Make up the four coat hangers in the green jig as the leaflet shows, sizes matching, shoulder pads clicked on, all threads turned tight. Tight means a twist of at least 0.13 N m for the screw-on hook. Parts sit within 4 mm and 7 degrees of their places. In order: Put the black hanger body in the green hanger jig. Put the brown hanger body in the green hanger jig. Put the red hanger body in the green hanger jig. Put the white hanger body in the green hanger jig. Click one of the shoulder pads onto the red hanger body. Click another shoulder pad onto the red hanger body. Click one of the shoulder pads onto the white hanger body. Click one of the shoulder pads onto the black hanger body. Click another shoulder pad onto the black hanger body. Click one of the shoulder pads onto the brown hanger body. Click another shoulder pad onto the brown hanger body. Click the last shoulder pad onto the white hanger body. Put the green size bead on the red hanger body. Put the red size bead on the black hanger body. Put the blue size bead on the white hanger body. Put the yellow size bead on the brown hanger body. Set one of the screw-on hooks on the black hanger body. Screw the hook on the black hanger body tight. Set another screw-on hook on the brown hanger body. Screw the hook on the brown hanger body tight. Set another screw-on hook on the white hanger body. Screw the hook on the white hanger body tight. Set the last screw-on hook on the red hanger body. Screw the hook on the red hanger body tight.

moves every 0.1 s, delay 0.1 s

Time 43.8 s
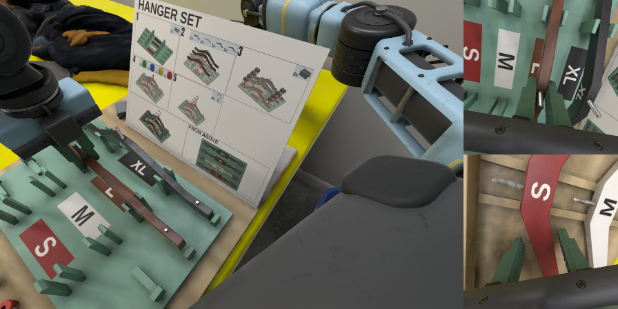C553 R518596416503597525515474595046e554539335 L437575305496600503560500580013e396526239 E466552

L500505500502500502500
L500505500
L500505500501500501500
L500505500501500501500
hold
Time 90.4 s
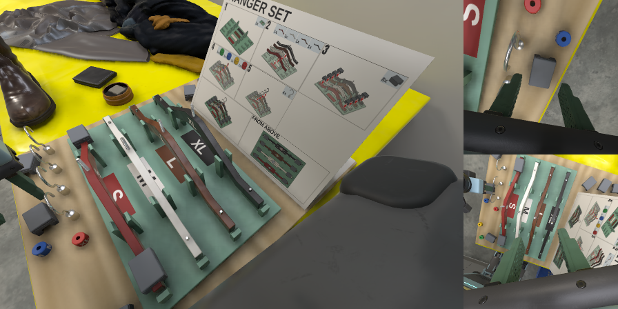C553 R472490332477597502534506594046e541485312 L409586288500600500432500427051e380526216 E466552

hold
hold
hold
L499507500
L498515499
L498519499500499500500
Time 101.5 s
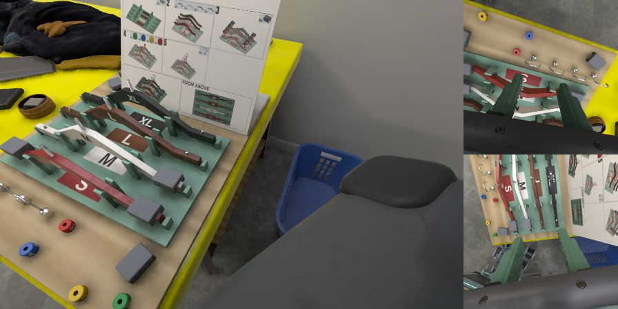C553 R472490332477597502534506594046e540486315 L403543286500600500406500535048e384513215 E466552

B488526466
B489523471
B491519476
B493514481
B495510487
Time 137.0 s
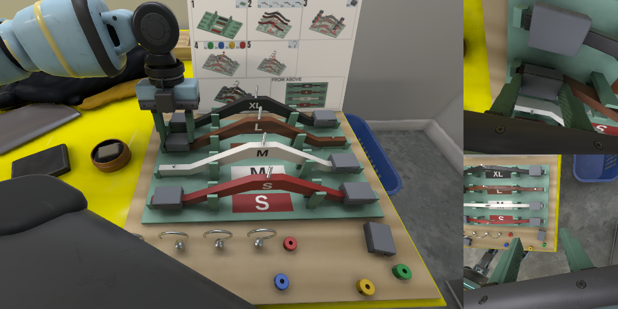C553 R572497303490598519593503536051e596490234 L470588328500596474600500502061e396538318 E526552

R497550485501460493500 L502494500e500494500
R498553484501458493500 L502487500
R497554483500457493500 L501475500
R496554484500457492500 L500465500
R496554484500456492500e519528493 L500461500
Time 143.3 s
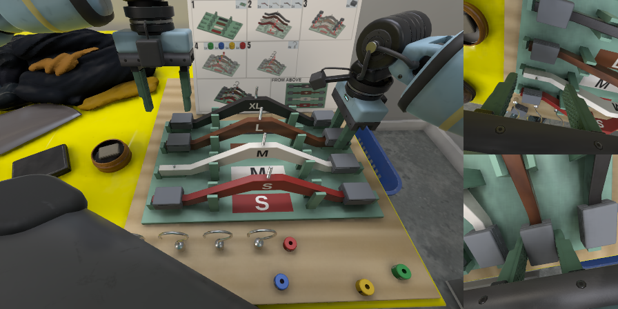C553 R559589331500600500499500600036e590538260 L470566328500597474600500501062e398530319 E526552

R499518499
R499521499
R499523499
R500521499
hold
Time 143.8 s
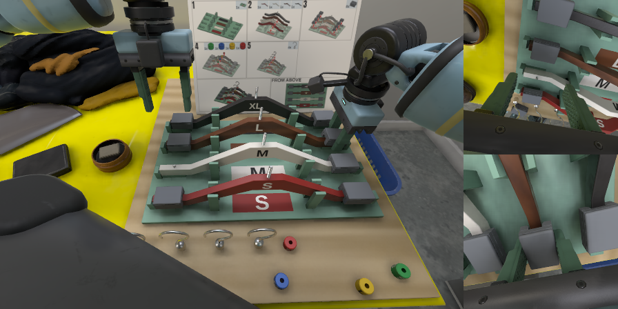C553 R559591331500600501499499600036e590540260 L470566329501597474600500501062e398530319 E526552

hold
hold
R500507500
R500501500499500500512
R500500500
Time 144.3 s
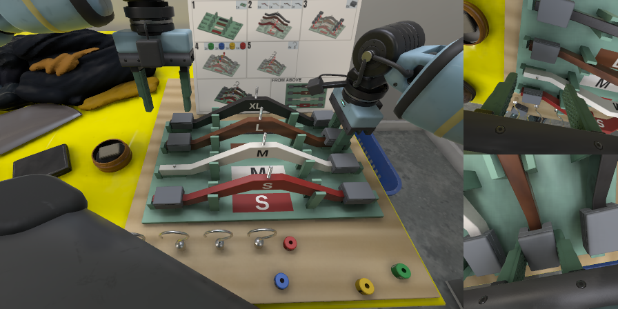C553 R559591331500600500499500600036e590540260 L470566329501597474600500501062e398530319 E526552

hold
hold
R500498500
R500493500
R500487500
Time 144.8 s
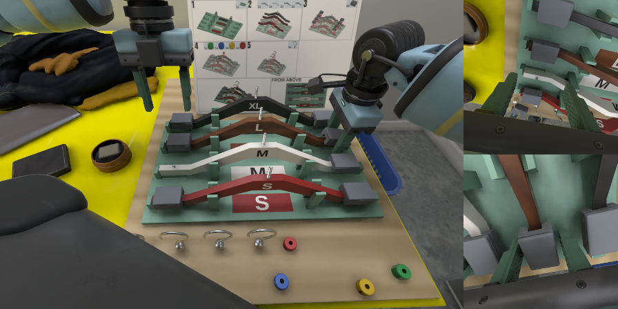C553 R559591331500600500499500600048e589539260 L470566328500597474600500501062e398530319 E526552

R500484500
R500485500
R499491500
hold
hold
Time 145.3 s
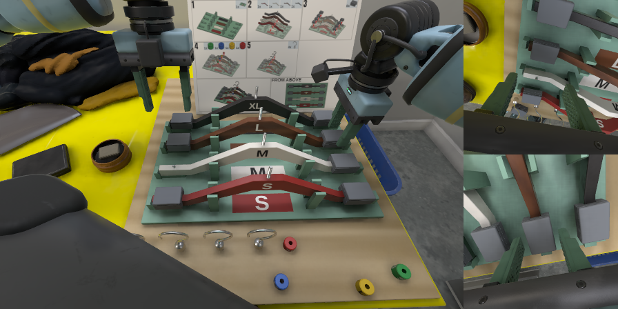C553 R558584331500600500499500600048e589536260 L470566328500596474600500501062e398530319 E526552

R500501500500500500462
hold
hold
hold
hold
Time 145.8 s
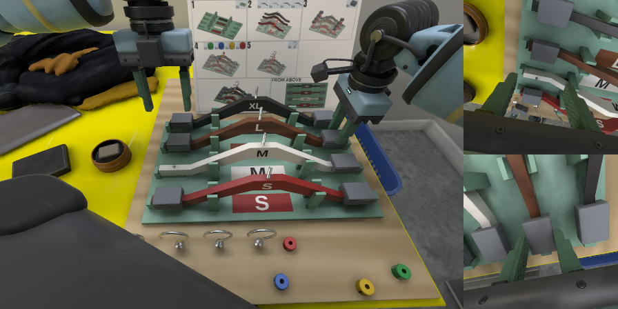C553 R558585331500600500499500600035e589536260 L470566328500596474600500501062e398530319 E526552

R500503500e501498499
R500507500
R501512499
R501516499
R500520499
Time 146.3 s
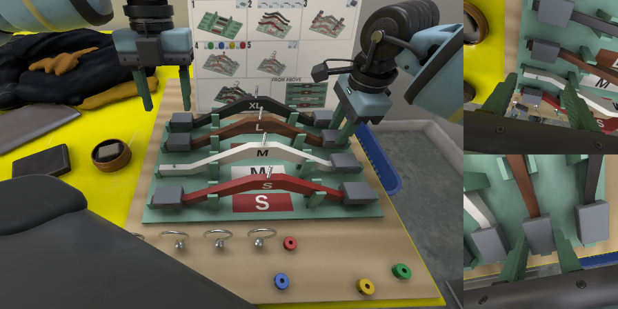C553 R558585331500600501499499600036e590536260 L470565328501597474600500501062e398530319 E526552

R500520499
R500519500
hold
hold
R500513500
R500507500499500500513
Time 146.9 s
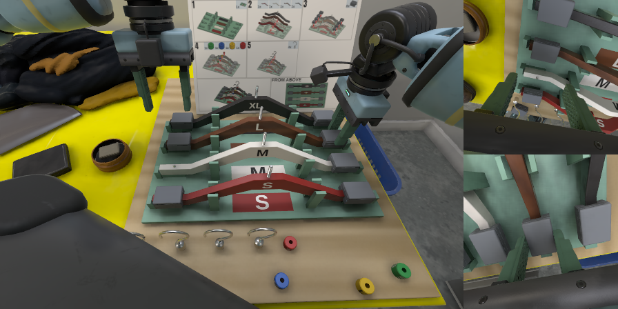C552 R559586331500600501499499600035e590536260 L470566329501597474600500501062e399530319 E526552

R500506500
hold
R500500500
R500497499
R501492500
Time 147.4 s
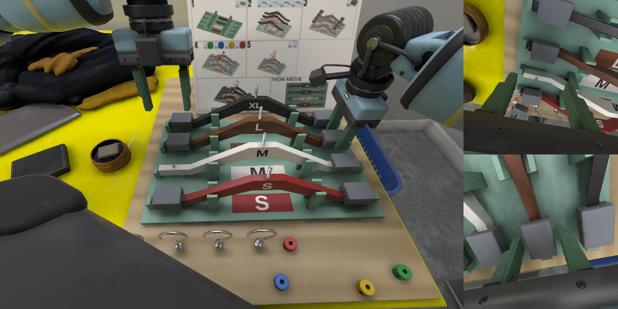C553 R558587330500600500498500600048e589537260 L470565328500596474600500501062e398530319 E526552

R502486499
R506478492500501500500
R512474483500503500500
R521475472500505500500
R527480463499506500500
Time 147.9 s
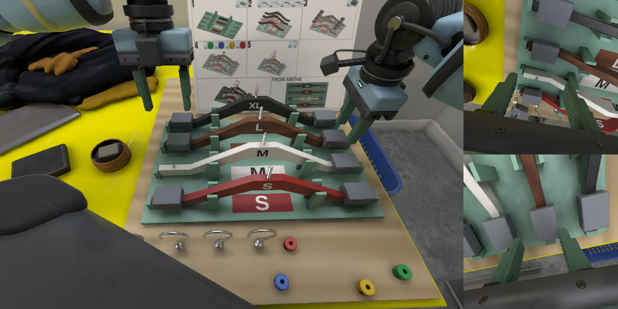C553 R561578327500600500500500600048e594532257 L470565328501596474600500501062e398530318 E526552

R530483459499506500500
R531484458500506500500
R531484458500507500500
R531484458499507500500
R531484458499507501500e527493459
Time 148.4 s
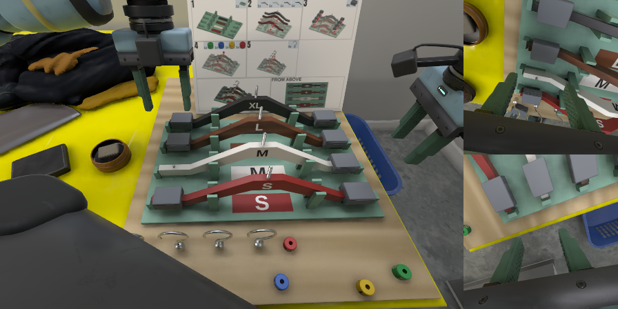C553 R576568305500600501512499599048e613529238 L470565328501596474600500501062e398530319 E526552

R531484458499507501500e524493457
R531484458499507500500
R531484458499506500500
R531485457499506500500
R532483458500507500500
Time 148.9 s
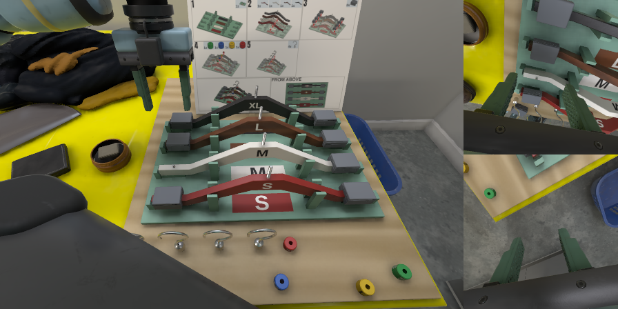C553 R595559280500600500525500597048e627526210 L470565328501596474600500501062e398530318 E526552

R531484458500507500500
R531484458499507500500
R531484458499507500500e504498457
R531484459499506500500
R529485460499506500500
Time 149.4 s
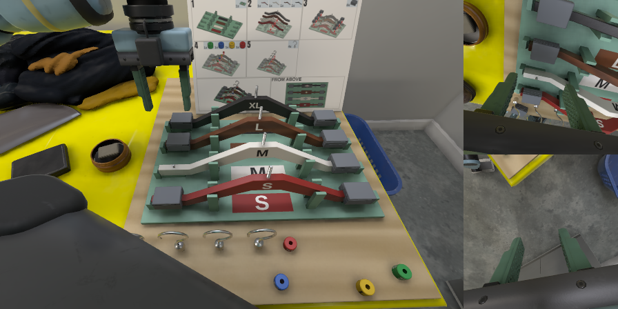C553 R610551260500600500537500593048e630527191 L470565328501596474600500502062e398530318 E526552

R526487464500506500500e497497465
R519490474500504500500e496492472
R512493484500503500500e497495483
R506497493e499498493
hold
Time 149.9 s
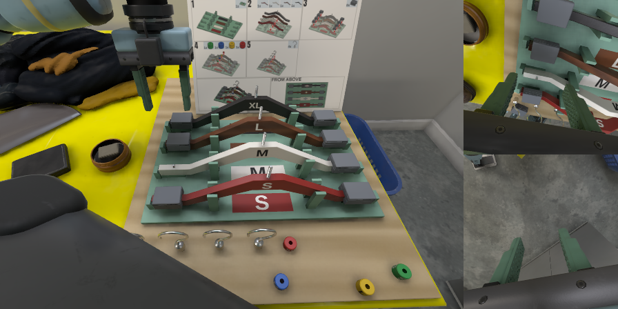C553 R622545243499600501545500589048e629525174 L470565328501597474600500501062e398530319 E526552

hold
hold
hold
hold
R500498500 L500498500
R500492499e499492500 L500492500e502506502
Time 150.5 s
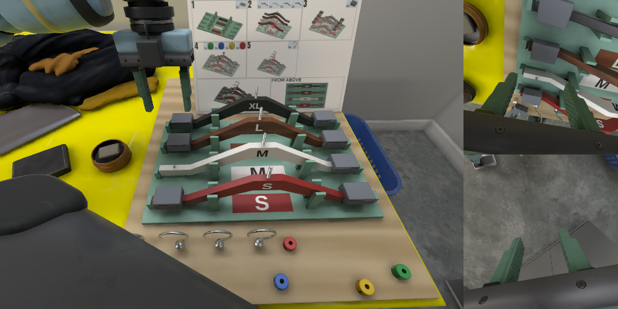C553 R622545243500600500545500589048e629526174 L470566328500596474600500501062e398530319 E526552

R499485499500500499500e499485499 L500485500501500500500e505508503
R499478500e499479500 L500479500e506503502
R500474500e498476501 L500474500e507497501
R500475500e498478501 L500475500500500500500e507495501
R500480500e499482500 L500480500e505493500
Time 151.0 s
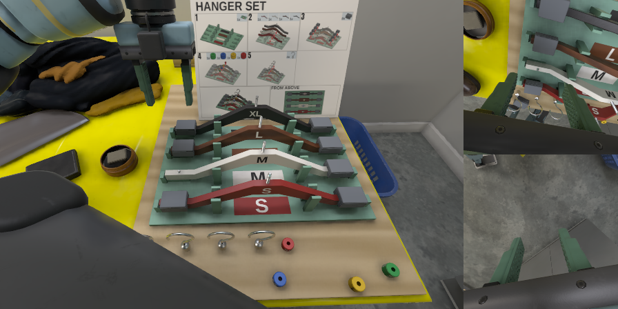C553 R623543245500600500545500589048e629525177 L471563330501597475600499502062e402539322 E526552

R500481500e499481500 L500480500e503486499
R500481500e499481499 L500481500e501482498
R500481500e499481499 L500481500e500481498
R500482500e499481499 L500482500e500481498
R500482500e499481499 L500482500e500481498
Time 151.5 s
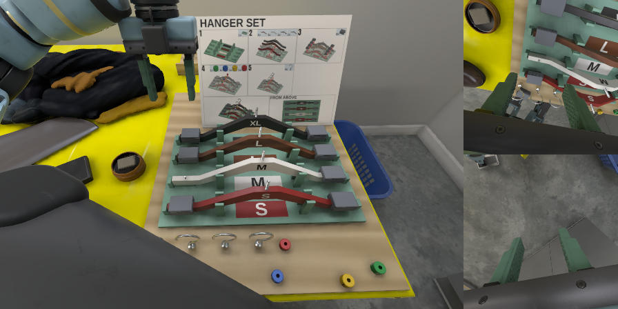C553 R624543247500600500545500589048e630525179 L472563333501597475600499502062e405542324 E526552

R500481501e499481499 L500482500e500480498
R501482501e499481500 L500482500e501481498
R501485500e499483499 L500485500e501484498
R500493500e499487498 Le500488498
L500499500499500500500
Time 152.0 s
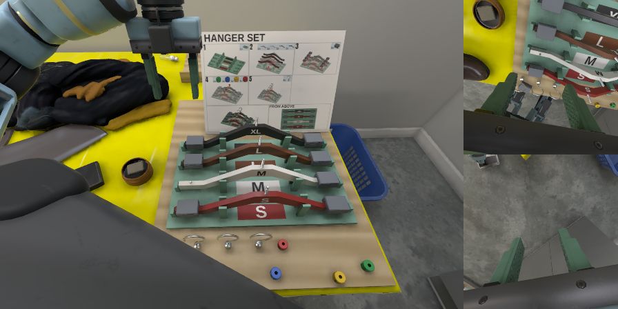C553 R626544250500600500545500589048e630526182 L474564336501597475600500501062e406542325 E526552

L500501500
R500500500
hold
hold
B499502504
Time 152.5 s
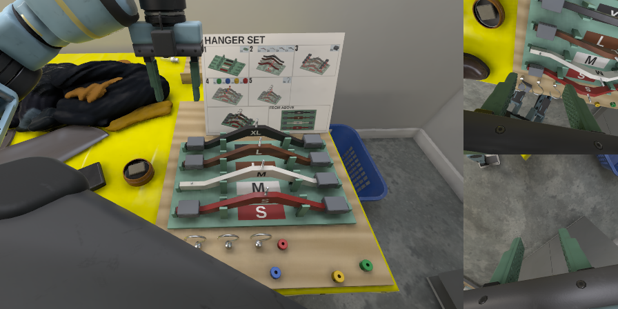C553 R626545250500600500545500589048e630525181 L474566336501596474600500502062e406542325 E526552

B496508516
B492516531
B489523545
B486528555
B484529559
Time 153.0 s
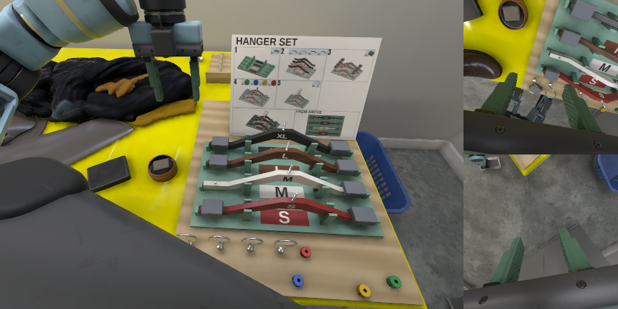C553 R626545250500600500545500589048e632525178 L474566336501597474600500502062e410542327 E526552

B485528556
B488524548
B491518536
B495510520
R503501499500500501500
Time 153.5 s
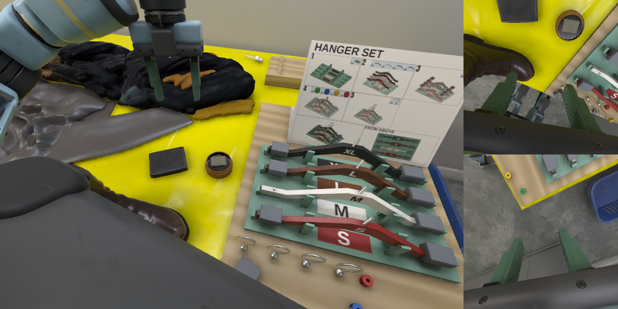C553 R626545250501600500545500589048e631525181 L474566336501596474600499502062e407542325 E526552

hold
hold
hold
hold
hold
